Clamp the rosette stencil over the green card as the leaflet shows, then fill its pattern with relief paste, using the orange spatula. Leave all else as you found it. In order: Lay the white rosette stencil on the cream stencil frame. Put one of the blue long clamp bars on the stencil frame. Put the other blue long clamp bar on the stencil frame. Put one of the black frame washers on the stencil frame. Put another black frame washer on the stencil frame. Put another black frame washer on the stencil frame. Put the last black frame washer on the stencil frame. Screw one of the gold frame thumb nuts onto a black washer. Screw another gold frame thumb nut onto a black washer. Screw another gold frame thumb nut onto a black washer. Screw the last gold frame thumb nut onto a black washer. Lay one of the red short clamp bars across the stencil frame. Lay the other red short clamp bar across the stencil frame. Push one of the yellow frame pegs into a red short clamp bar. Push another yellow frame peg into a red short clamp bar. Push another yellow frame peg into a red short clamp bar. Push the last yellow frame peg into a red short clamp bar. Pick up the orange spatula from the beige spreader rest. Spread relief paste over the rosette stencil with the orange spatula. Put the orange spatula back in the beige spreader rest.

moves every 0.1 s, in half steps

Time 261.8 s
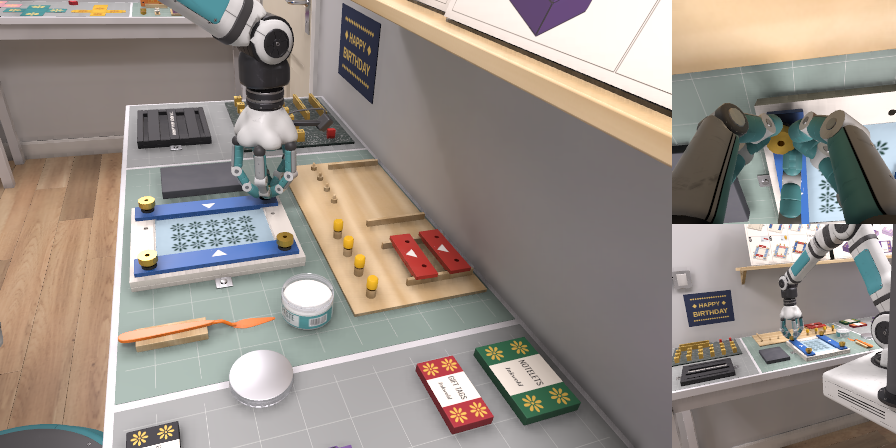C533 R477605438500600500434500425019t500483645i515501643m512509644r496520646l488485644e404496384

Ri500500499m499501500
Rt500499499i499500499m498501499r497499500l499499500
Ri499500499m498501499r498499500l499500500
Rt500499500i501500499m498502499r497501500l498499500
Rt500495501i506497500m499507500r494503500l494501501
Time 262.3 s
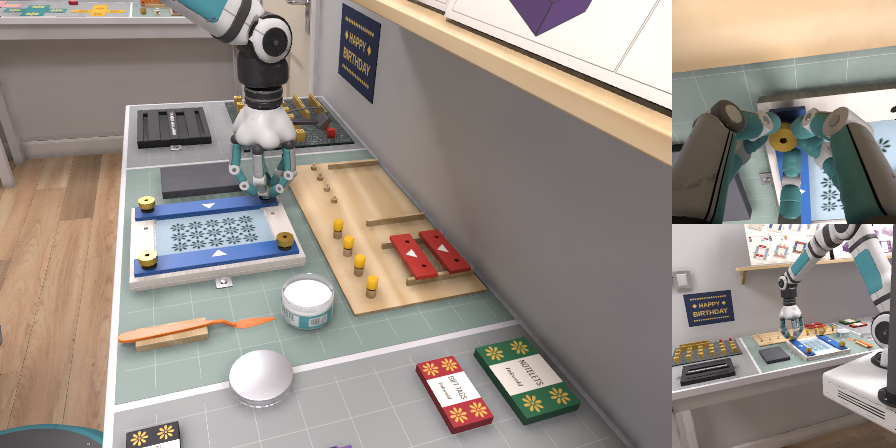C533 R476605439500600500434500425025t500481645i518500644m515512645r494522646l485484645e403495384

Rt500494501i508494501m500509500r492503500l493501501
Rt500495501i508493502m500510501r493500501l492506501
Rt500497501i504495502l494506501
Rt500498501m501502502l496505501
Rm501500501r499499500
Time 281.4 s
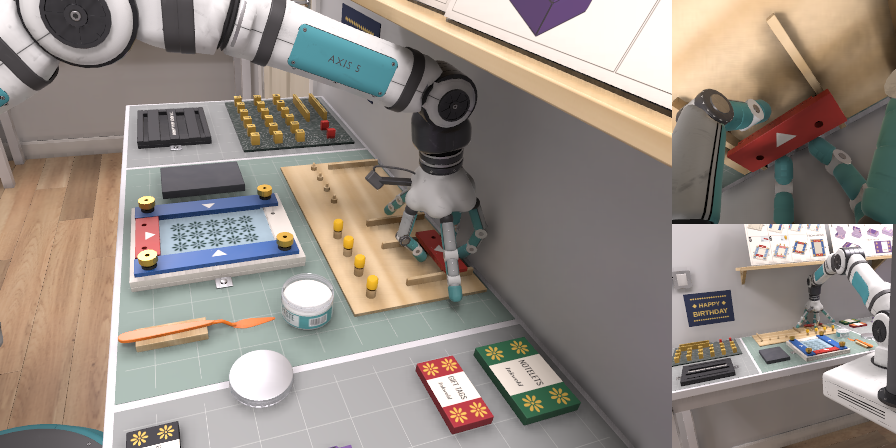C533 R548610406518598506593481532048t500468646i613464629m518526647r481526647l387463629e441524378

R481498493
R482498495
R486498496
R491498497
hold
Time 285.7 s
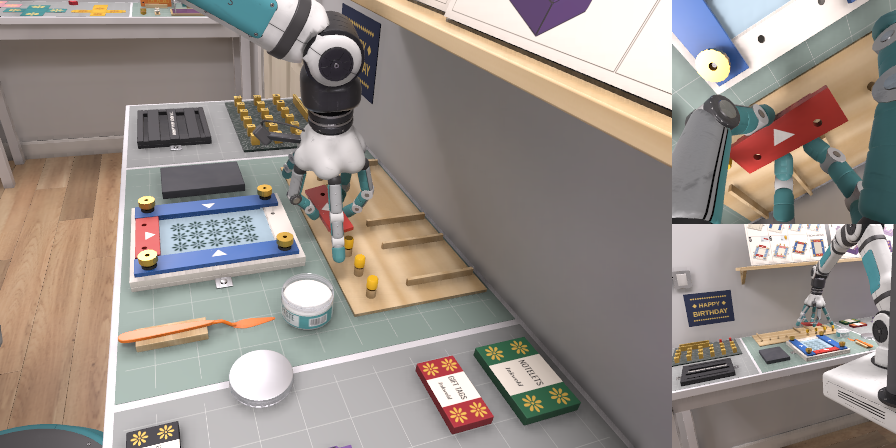C533 R502597413502598520591489541036t500474647i599468640m515521646r484521647l398466638e411496372

R419492522491514518500
R427502527484512503500
R440514529481508493500
R453524525482504489500
R470532518484502490500
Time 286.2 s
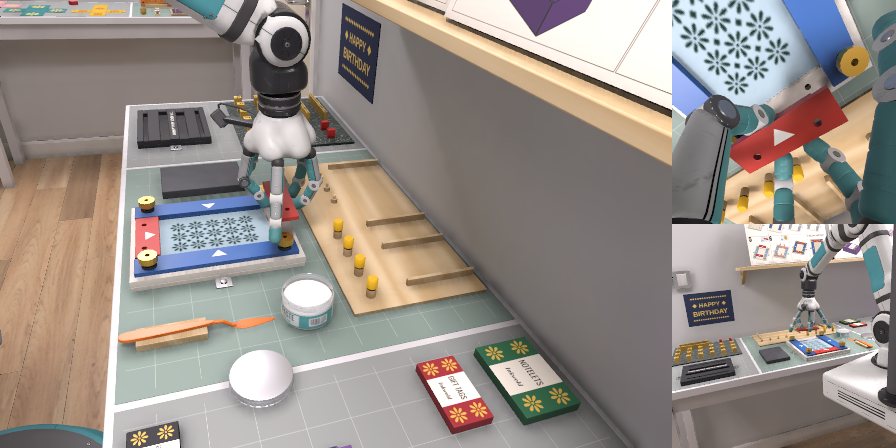C533 R484599420502600506594496533037t500474647i599468640m515521646r484521647l399467639e401492375

R484532509492500494500
R494528502
R497518499500500500500
R499510498
hold
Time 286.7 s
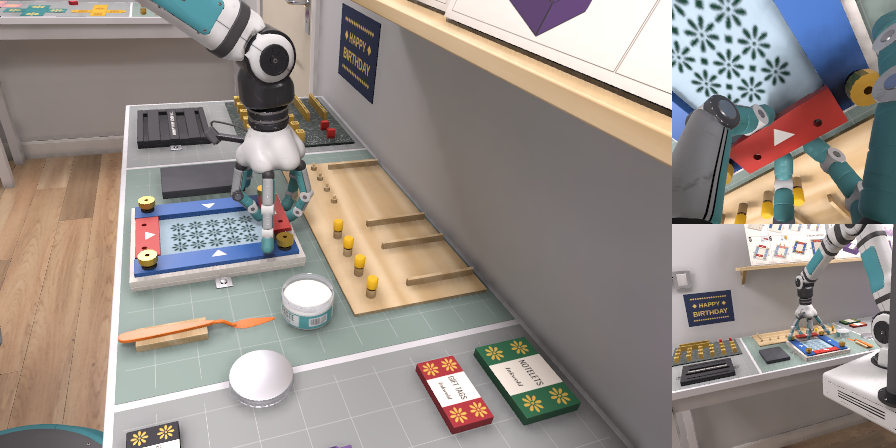C533 R482606421505600502594495533037t500474647i599468640m515521646r484521647l399467639e402493377

hold
hold
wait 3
R499498496
hold
hold
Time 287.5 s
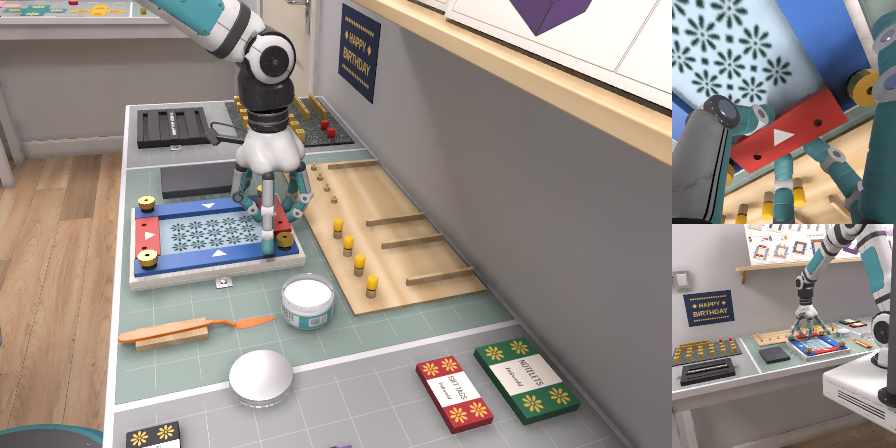C533 R482606421505600502594495533037t500474647i599468640m515521646r484521647l399467639e402493377

R502500499497500503500
R504502499496500508500
R502506499498500507500
R499508498
R499506498
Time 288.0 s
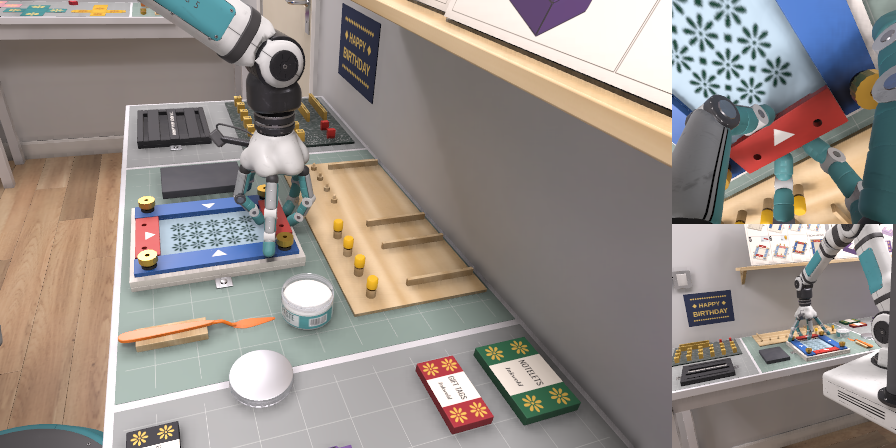C533 R483608421501600500594499533037t500474647i599468640m515521646r484521647l399467639e405494378

R499506498
R499504498
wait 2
Rt500503499m500498500r500498500l498500498
Rt500499500m500499500r500499500l499500500
Rm500501500r500501500
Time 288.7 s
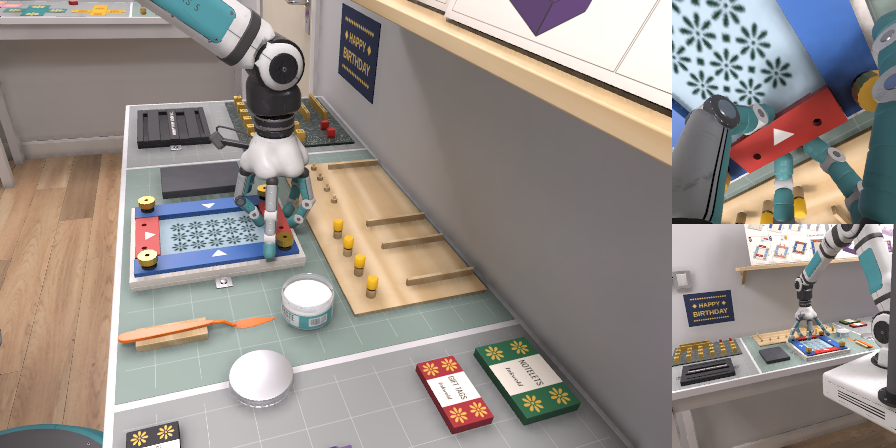C533 R483609421501600500594499533037t500473647i599468640m515521646r484521647l400467640e405495379

Rm501501500r499501500l499499499
Rt500500499m501502500r499502500
Rt500499499m502502500r498502500
Rt500496499m504505500r496505500
Rt500497500
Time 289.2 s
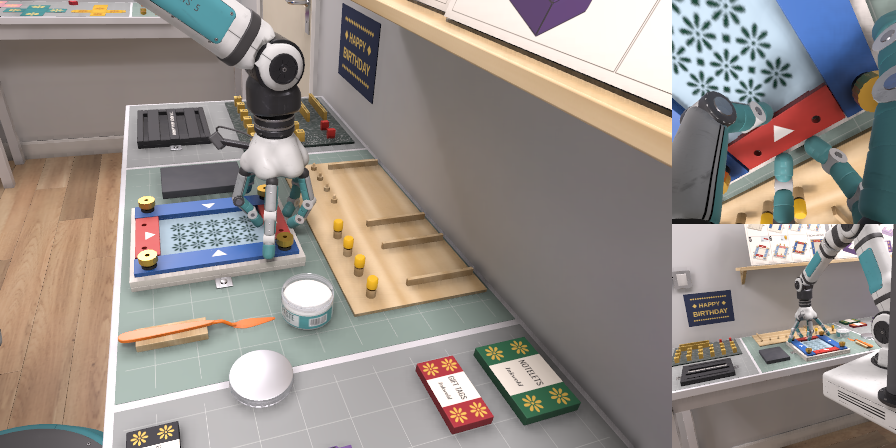C533 R483609421501600500594499533042t500470646i599468640m517523646r483523646l399466639e405495379

Rm503504501r497504501
Rm502503501r498503501
R499496498
R499492498
R501484497i503499498m500500501r501500500l497499498
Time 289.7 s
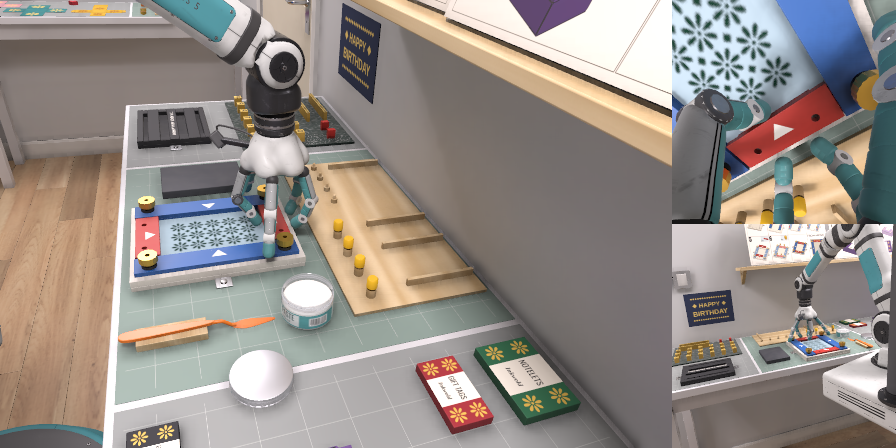C533 R483608421501600500594499533050t500468647i599468639m520527647r480527647l399466639e405494378

R502474499i508497494m499499500r501499500l493498495
R506466500i509497493l492498493
R513460500i509497493
R518460496i507498495
R517460493i504499497
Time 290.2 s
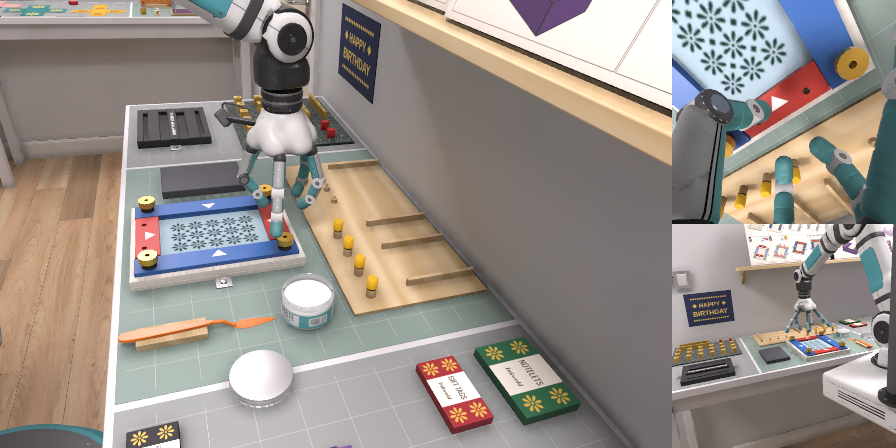C533 R486599421501600500594499533048t500468647i612464630m519526647r481526647l394465635e403494377

R513466489i502499498
R512478490
R513492494501500502500
R515504500
R511512501
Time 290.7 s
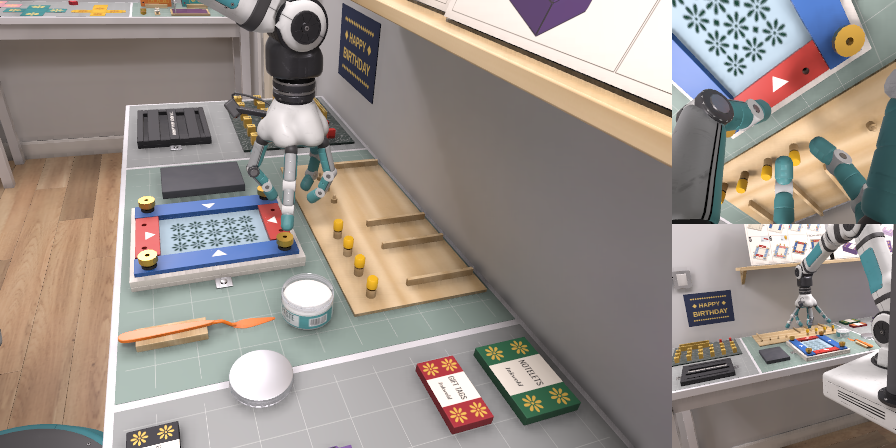C533 R490596420500600500594500533048t500468647i612463629m519526647r481526647l394465635e405494377

R504512499
R501506497
R499502498
hold
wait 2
Rt500497501i499501501m501502501r499502501l497499497
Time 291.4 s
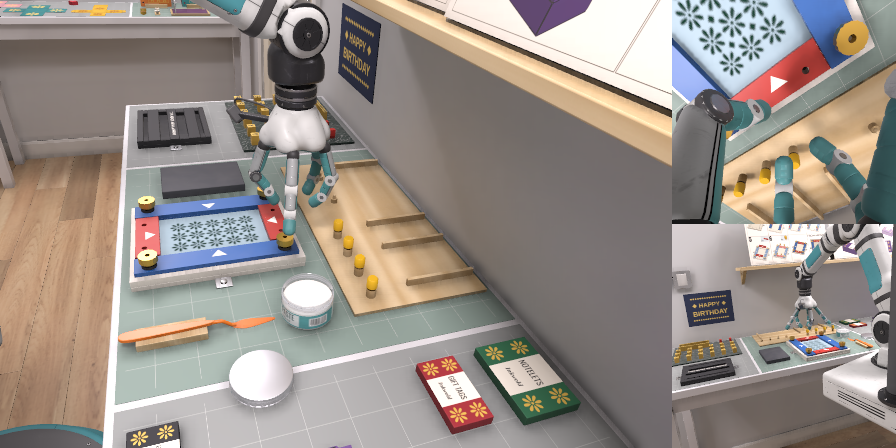C533 R490597420500600500594500533048t500468647i613463629m519526647r481526647l394465635e406495378

Rt500483504i493503506m509513504r491513504l502501501
Rt500465505i483506513m522530505r478530505l511504507
Rt500455501i477507515m529540500r471540500l516505509
Rt500462496i480506511m525534495r475534495l514504506
Rt500476495i488504506l507502502
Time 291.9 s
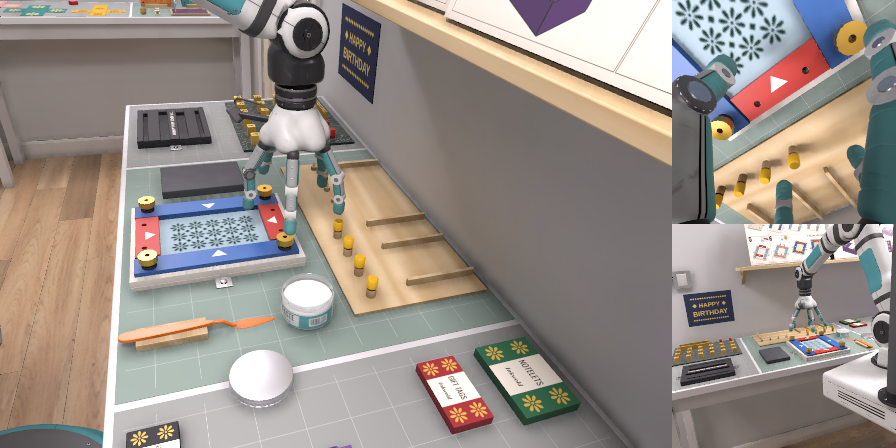C533 R490597420500600500594500533143t500421650i591470644m547564650r453564650l412471647e406495378

hold
hold
hold
hold
R501498497t500506500i496501500m498497500r502497500l503501500
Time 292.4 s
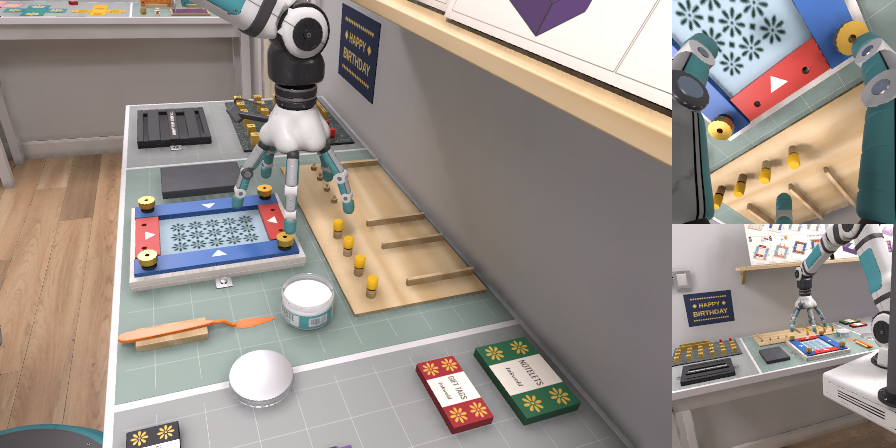C533 R490597420500600500594500533158t500410647i586472646m553573647r447573646l415472647e406495378

R504498499t500510500i493502500m496494500r504494500l506502500
R508498498t500511500i490503500m494492500r506492500l509503500
R511498496t500509500i490503500m494492500r506492500l509503500
R513498496t500506500i490503500m494492500r506492500l510503500
R515498495t500505500i490503500m494492500r506491500l510503500
